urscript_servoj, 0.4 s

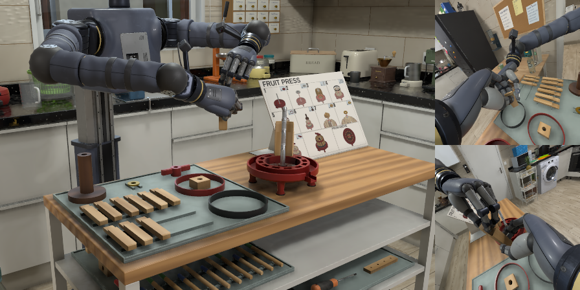R joints 79 49 -84 75 144 -56 -8, 588 -150 244, -42 70 -57, 86 52 0, 17, tips 15 30 124, 24 62 125, 7 63 125, -10 43 56, -22 42 51. L joints 88 19 -84 79 112 -39 -6, 571 -123 297, -13 -45 -88, -48 81 -34, 3, tips 16 -39 125, 22 -57 123, 5 -57 121, -10 -40 66, -21 -39 59. Torso joints 808. Base. Camera 1328 -1183 499, -57 78 -27, 81 59 0
servoj([1.3868, 0.8595, -1.4715, 1.3026, 2.5060, -0.9716, -0.1445]) # right
rq_move(209) # right
set_thumb([0.015, 0.030, 0.124]) # right
set_index([0.024, 0.062, 0.125]) # right
set_middle([0.007, 0.063, 0.125]) # right
set_ring([-0.010, 0.043, 0.056]) # right
set_little([-0.022, 0.042, 0.051]) # right
servoj([1.5433, 0.3276, -1.4610, 1.3831, 1.9467, -0.6843, -0.1113]) # left
rq_move(246) # left
set_thumb([0.016, -0.039, 0.125]) # left
set_index([0.022, -0.057, 0.123]) # left
set_middle([0.005, -0.057, 0.121]) # left
set_ring([-0.010, -0.040, 0.066]) # left
set_little([-0.021, -0.039, 0.059]) # left
set_torso([0.808])
set_base([0.000, 0.000, 0.0000])

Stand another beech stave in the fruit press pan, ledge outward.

servoj([1.3926, 0.8600, -1.4696, 1.3022, 2.5045, -0.9760, -0.1375]) # right
rq_move(196) # right
set_thumb([0.015, 0.027, 0.124]) # right
set_index([0.024, 0.065, 0.125]) # right
set_middle([0.007, 0.066, 0.125]) # right
set_ring([-0.010, 0.043, 0.055]) # right
servoj([1.5479, 0.3265, -1.4571, 1.3807, 1.9481, -0.6895, -0.1091]) # left
rq_move(255) # left
set_thumb([0.015, -0.051, 0.120]) # left
set_index([0.021, -0.053, 0.121]) # left
set_middle([0.005, -0.053, 0.119]) # left
set_ring([-0.010, -0.040, 0.065]) # left
set_little([-0.020, -0.039, 0.059]) # left
set_base([0.000, 0.000, 0.0001])
